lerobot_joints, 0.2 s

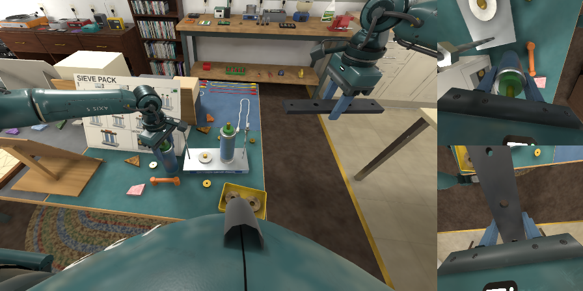R joints 102 46 -92 89 -82 97 -53, 507 -246 1104, 0 -1 -100, 99 11 0, 47. L joints 86 47 -104 98 -95 74 -57, 467 230 915, 0 0 -100, -95 32 0, 54. Torso joints 455. Base. Head 6 49. Camera 107 8 1380, 66 7 -75, 10 -99 0
{"right_j1.pos": 101.5, "right_j2.pos": 45.5, "right_j3.pos": -91.9, "right_j4.pos": 88.9, "right_j5.pos": -82.4, "right_j6.pos": 96.6, "right_j7.pos": -52.8, "right_grip.pos": 43, "left_j1.pos": 85.9, "left_j2.pos": 47.3, "left_j3.pos": -103.9, "left_j4.pos": 97.9, "left_j5.pos": -95.3, "left_j6.pos": 73.7, "left_j7.pos": -56.7, "left_grip.pos": 49, "t1.pos": 454.9, "forward.pos": 0.0, "left.pos": 0.0, "turn_left.pos": 0.0, "pan.pos": 5.8, "tilt.pos": 48.8}

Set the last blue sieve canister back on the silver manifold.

{"right_j1.pos": 101.6, "right_j2.pos": 45.5, "right_j3.pos": -91.9, "right_j4.pos": 88.9, "right_j5.pos": -82.4, "right_j6.pos": 96.6, "right_j7.pos": -52.7, "right_grip.pos": 32, "left_j1.pos": 85.9, "left_j2.pos": 47.3, "left_j3.pos": -103.9, "left_j4.pos": 98.0, "left_j5.pos": -95.3, "left_j6.pos": 73.7, "left_j7.pos": -56.7, "left_grip.pos": 39, "t1.pos": 455.0, "forward.pos": -0.1, "left.pos": -0.1, "turn_left.pos": 0.0, "pan.pos": 5.8, "tilt.pos": 48.8}
